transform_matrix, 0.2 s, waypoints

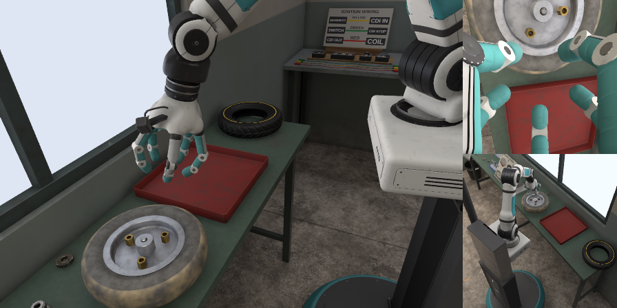R 574 274 272, 29 11 -95, 43 -90 2, 62, tips 0 -39 146, 38 -13 147, 23 32 146, -23 31 146, -37 -12 146. Base. Camera 289 758 611, 26 -82 -51, -96 -26 -6
matrix: 0.857 0.429 0.286 0.574 0.415 -0.903 0.111 0.274 0.306 0.024 -0.952 0.272; gripper: 0.062; thumb: 0.000 -0.039 0.146; index: 0.038 -0.013 0.147; middle: 0.023 0.032 0.146; ring: -0.023 0.031 0.146; little: -0.037 -0.012 0.146
base: 0.000 0.000 0.000

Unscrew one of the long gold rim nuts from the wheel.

matrix: 0.851 0.441 0.287 0.573 0.424 -0.897 0.121 0.327 0.311 0.019 -0.950 0.279; middle: 0.023 0.032 0.147
